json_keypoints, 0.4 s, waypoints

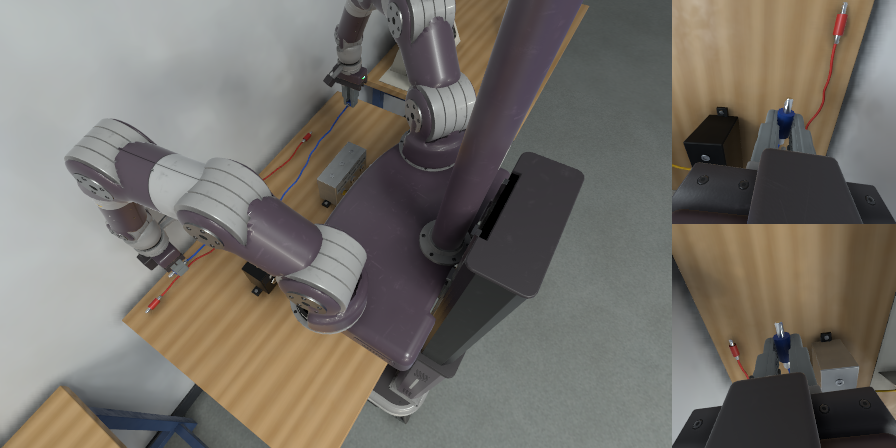R 431 -446 168, 1 -1 -100, -100 -3 -1, 16. L 484 272 164, 1 0 -100, 99 -11 1, 16. Base. Camera -92 331 968, 33 -39 -86, -83 -55 -6
{"right": {"points": [429.3, -444.9, 288.1, 448.9, -445.5, 168.4, 412.9, -446.7, 167.9]}, "left": {"points": [483.0, 272.5, 284.2, 501.6, 270.4, 164.3, 465.7, 274.3, 164.1]}, "base": [0.0, 0.0, 0.000]}

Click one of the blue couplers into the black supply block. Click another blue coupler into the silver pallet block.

{"right": {"points": [349.8, -435.0, 352.2, 359.8, -433.3, 232.2, 340.2, -437.8, 232.2]}, "left": {"points": [386.2, 265.6, 348.1, 395.0, 263.0, 228.0, 375.5, 267.9, 228.2]}}
